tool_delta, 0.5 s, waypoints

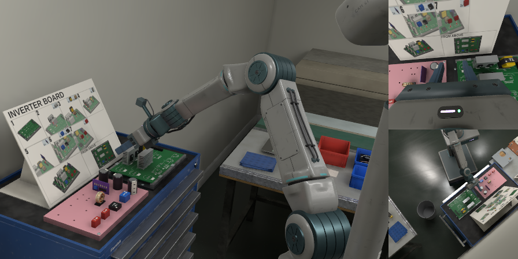R -165 615 1308, -68 68 28, 38 0 92, 45. Camera 723, 4 38 93, 100 -9 0

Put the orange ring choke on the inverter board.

R473344492500498500500
